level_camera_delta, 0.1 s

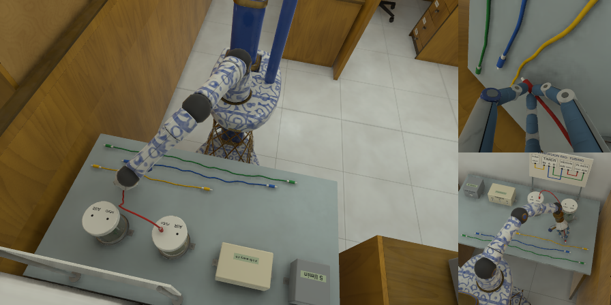R -366 1067 498, -33 88 35, -4 36 -93, 10, tips 0 -21 146, 9 -1 144, -9 -1 144. Base. Camera 1102, 6 85 52, 100 -7 0

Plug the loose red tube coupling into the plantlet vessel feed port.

R500478492501501501503t500500500i481497490m519498490 B500500500
